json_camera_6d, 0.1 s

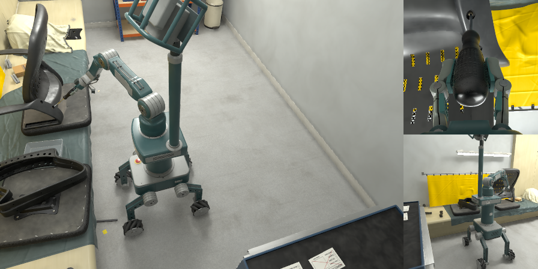R -877 -288 1786, -81 54 23, 30 72 -62, 31. Base. Camera 1569, 9 -65 -75
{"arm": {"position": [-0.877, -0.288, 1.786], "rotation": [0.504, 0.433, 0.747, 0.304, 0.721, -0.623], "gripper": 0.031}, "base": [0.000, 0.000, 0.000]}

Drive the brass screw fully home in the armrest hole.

{"arm": {"position": [-0.883, -0.284, 1.788], "rotation": [0.512, 0.458, 0.727, 0.290, 0.704, -0.648], "gripper": 0.000}, "base": [0.000, 0.000, 0.000]}
